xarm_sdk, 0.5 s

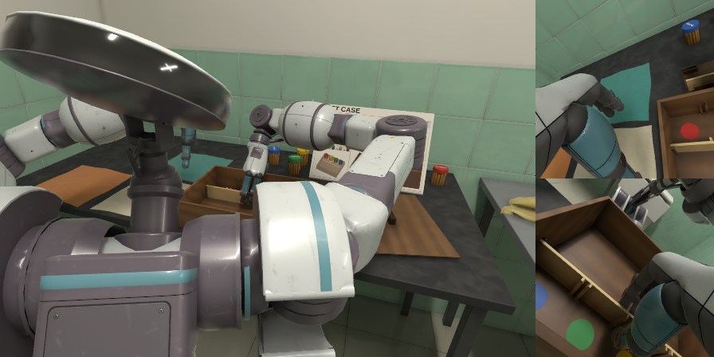R 698 -163 823, 2 14 -99, -95 31 3, 29, tips 21 33 153, 30 83 155, 6 83 155. L 758 39 947, 0 0 -100, -100 0 0, 119, tips 22 14 152, 30 -130 154, 6 -130 154. Base. Camera -237 -115 1334, 90 -9 -43, -9 -100 3
right.set_servo_cartesian([698.3, -163.1, 823.5, 178.4, 8.2, -108.4])
right.set_gripper_position(206)
right.move_thumb(21.5, 33.5, 153.2)
right.move_index(29.5, 82.6, 154.9)
right.move_middle(5.9, 82.8, 154.6)
left.set_servo_cartesian([758.3, 39.1, 946.9, 180.0, 0.0, -90.0])
left.set_gripper_position(850)
left.move_thumb(21.5, 13.6, 151.9)
left.move_index(29.9, -129.7, 153.6)
left.move_middle(5.8, -130.2, 154.5)
base.move(0.0, 0.0, 0.0)

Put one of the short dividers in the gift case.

right.set_servo_cartesian([698.4, -163.9, 876.2, 179.2, 4.7, -111.1])
right.set_gripper_position(242)
right.move_thumb(21.4, 30.9, 153.2)
right.move_index(29.5, 85.1, 154.9)
right.move_middle(5.8, 85.3, 154.6)
left.set_servo_cartesian([758.2, 39.1, 946.9, 180.0, 0.0, -90.0])
